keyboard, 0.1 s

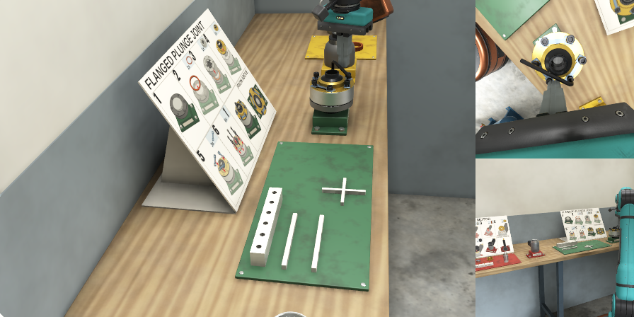R 205 481 1199, 0 100 0, -83 0 56, 0. Camera 1427, -4 51 86, 100 8 0

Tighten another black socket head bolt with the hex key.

> a13 w4 q1
